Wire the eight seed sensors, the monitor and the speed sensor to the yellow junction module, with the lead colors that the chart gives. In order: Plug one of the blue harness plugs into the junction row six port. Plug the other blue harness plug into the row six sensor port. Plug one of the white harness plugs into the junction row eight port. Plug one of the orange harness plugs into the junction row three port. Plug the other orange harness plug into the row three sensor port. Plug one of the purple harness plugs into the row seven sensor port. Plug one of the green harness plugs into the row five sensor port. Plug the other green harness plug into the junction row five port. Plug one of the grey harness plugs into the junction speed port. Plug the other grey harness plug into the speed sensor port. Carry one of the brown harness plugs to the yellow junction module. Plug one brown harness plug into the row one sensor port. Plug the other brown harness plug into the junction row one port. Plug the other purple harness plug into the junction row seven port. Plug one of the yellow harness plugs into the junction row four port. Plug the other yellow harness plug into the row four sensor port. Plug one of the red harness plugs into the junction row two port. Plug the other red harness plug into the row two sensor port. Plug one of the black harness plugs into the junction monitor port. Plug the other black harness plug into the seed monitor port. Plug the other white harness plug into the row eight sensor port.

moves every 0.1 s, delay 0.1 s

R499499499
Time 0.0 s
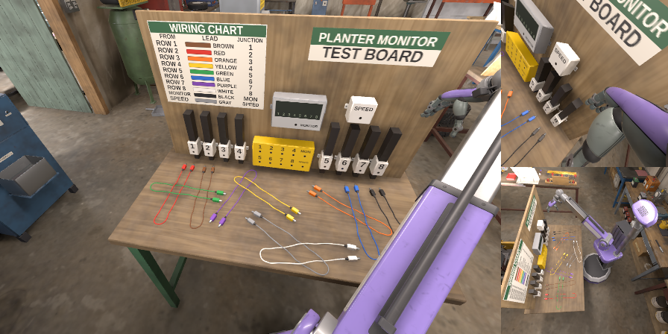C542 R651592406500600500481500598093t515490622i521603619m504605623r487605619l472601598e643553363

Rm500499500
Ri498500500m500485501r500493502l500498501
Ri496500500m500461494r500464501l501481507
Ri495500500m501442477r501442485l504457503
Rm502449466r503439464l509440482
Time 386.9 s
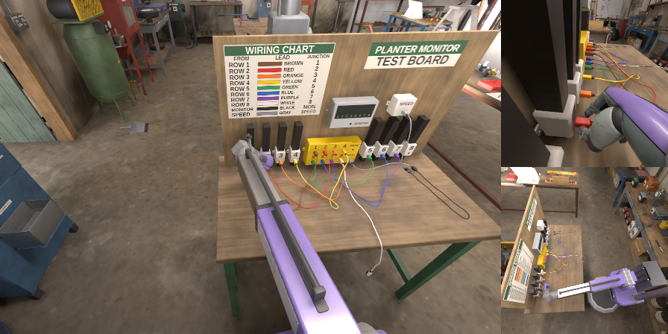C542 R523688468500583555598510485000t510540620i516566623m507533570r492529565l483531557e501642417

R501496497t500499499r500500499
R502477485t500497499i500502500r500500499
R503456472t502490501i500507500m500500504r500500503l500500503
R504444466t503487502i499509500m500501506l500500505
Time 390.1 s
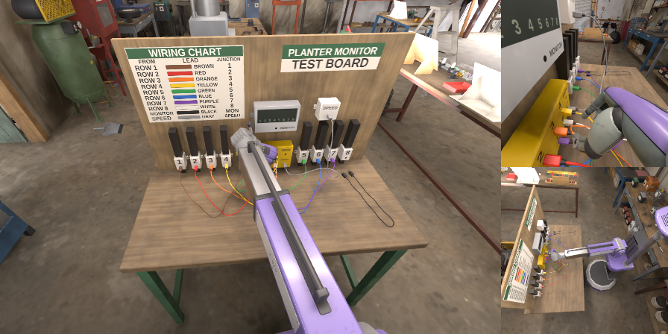C542 R524665454500583555598510485014t515524622i515571623m506536587r492532578l482532570e503622403

hold
R509499492500499500500
R519498484501498500500
R534498473502496499500
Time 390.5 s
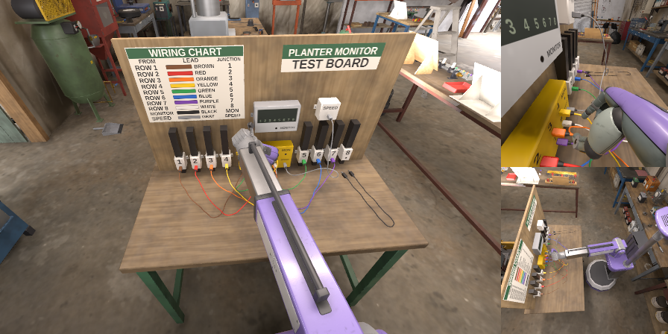C542 R526665452500583555598510486014t515524622i515571623m506536587r492532578l482532570e504622402

R543497465502495499500
R549497460502495499500
R549497461503495499500t500501500
R550499462503494498500t500503500i500497500
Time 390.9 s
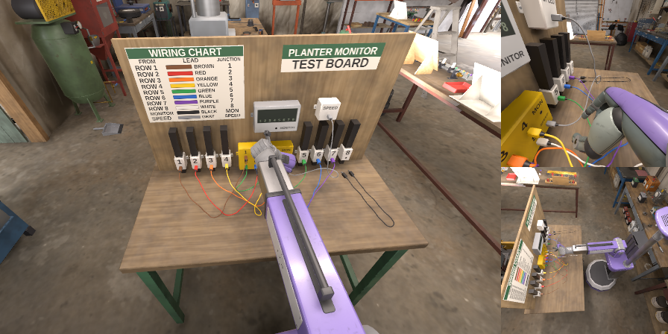C542 R546664436496581558599509494014t515525622i515571623m506536587r492532578l482532570e524622381

R551500464502494498500t501508498i501492499m500499499r500499498l500500499
R554502470502495499500t500501500i500501500m500499500r500500499l500500501
R557504478503495499500t500500501i499500500m500500501
R559508486503495498500t500509497i501491498m500500498r500500498l501500500
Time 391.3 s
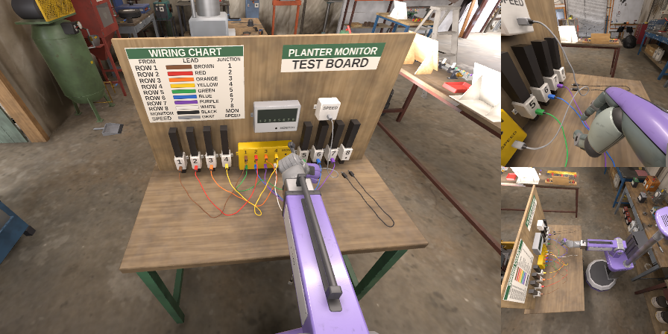C542 R568665424492579561600507503009t515528621i515568623m506536587r492532578l482532570e543624365

R560510493502495498500t500499500i500501500m500501500r499500500l500501501
R561511497502495499500t500502500i500499500l500501500
R562512499503495499500t501509497i501492498m500499498r500499497l501500498
R561512502503495499500t500497501i500504500m500500501r501500500l501500501
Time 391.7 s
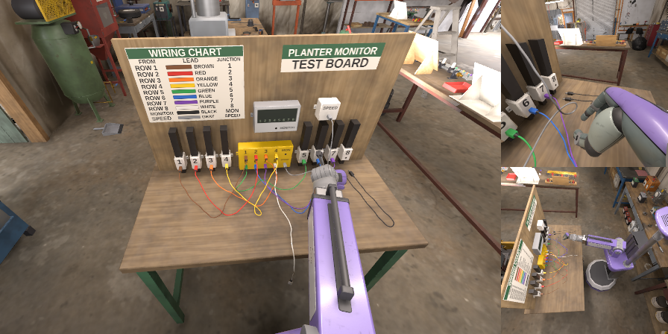C542 R593670422488577562599505512002t516533621i516563622m506536586r491531578l482532570e565629360

R559514506503495499500t500498501i500503501m500500501
R556517516503495499500t499492502i499507501r500500501
R551520526503495499500
R543523536502495499500
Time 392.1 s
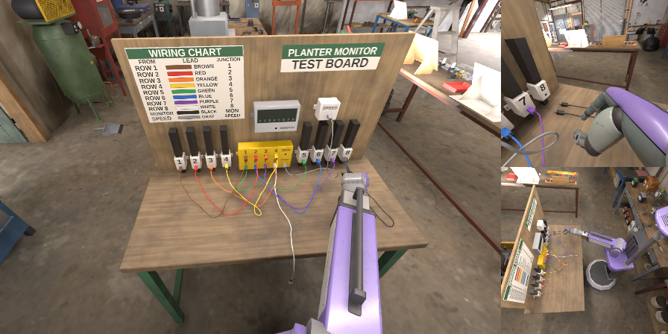C542 R613675426485575564598504519007t515530621i515567623m506536587r492532578l482532571e582634362

R535526543502496499500
R523531546502497499500
R514534544502498499500
R504528532501499500500
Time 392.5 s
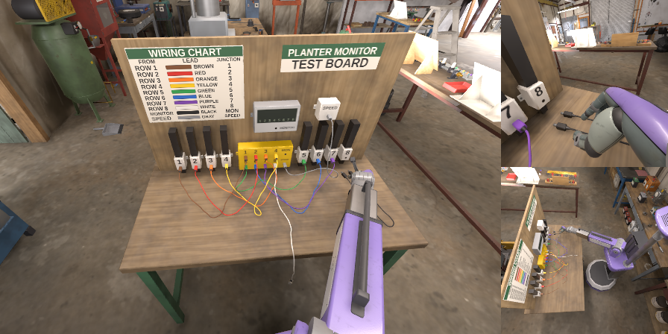C542 R626687444482574565597502525009t515528621i515567623m506536587r492531579l482532571e597645377

R499517518
R497508508500500500500
hold
hold
